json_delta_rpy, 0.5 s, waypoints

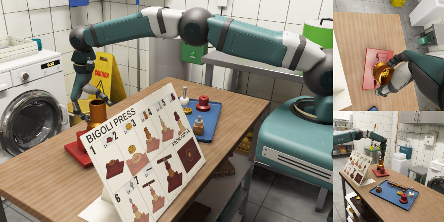R 673 220 154, -42 -41 -81, 59 55 -59, 79, tips 15 -1 124, 21 93 125, 4 94 125. Base. Camera -86 809 617, 56 -70 -44, -78 -63 3

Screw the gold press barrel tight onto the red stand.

{"arm": {"position": {"x": -3.2, "y": -1.0, "z": 1.4}, "rotation": {"roll": -0.8, "pitch": 0.4, "yaw": 66.0}, "grip": 0.83, "thumb": {"thumb_x": 0.2, "thumb_y": 0.2, "thumb_z": 0.0}, "index": {"index_x": -0.1, "index_y": -0.5, "index_z": -0.1}, "middle": {"middle_x": 0.1, "middle_y": 0.0, "middle_z": 0.0}}}
